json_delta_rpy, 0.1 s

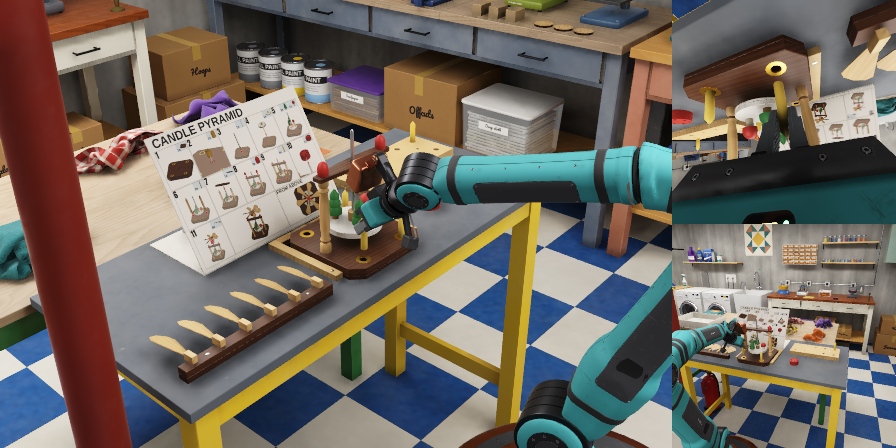R 496 59 105, 71 -9 -70, 13 99 0, 13. Base. Camera -463 1129 904, 61 -63 -48, -73 -68 -3

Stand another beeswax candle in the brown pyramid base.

{"arm": {"grip": 0.00}}
